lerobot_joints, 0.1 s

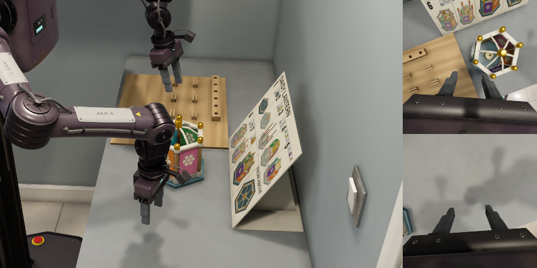R joints 65 44 -87 86 -74 -16 140, 481 -232 95, -1 0 -100, -19 -98 0, 64. L joints 95 53 -103 122 -70 -15 141, 445 170 239, 25 -8 -97, -27 -96 0, 50. Torso joints 853. Base. Camera 768 -1345 1123, -12 82 -57, 98 18 4
{"right_j1.pos": 65.5, "right_j2.pos": 44.4, "right_j3.pos": -87.1, "right_j4.pos": 85.5, "right_j5.pos": -73.9, "right_j6.pos": -15.8, "right_j7.pos": 139.6, "right_grip.pos": 58, "left_j1.pos": 94.6, "left_j2.pos": 53.4, "left_j3.pos": -103.3, "left_j4.pos": 122.0, "left_j5.pos": -70.5, "left_j6.pos": -14.7, "left_j7.pos": 140.7, "left_grip.pos": 46, "t1.pos": 853.2, "forward.pos": 0.0, "left.pos": 0.0, "turn_left.pos": 0.0}

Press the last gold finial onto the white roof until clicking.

{"right_j1.pos": 65.5, "right_j2.pos": 44.3, "right_j3.pos": -87.1, "right_j4.pos": 85.5, "right_j5.pos": -73.9, "right_j6.pos": -15.8, "right_j7.pos": 139.6, "right_grip.pos": 58, "left_j1.pos": 95.5, "left_j2.pos": 60.1, "left_j3.pos": -102.9, "left_j4.pos": 127.2, "left_j5.pos": -71.7, "left_j6.pos": -14.3, "left_j7.pos": 139.1, "left_grip.pos": 46, "t1.pos": 853.2, "forward.pos": 0.0, "left.pos": 0.0, "turn_left.pos": 0.0}
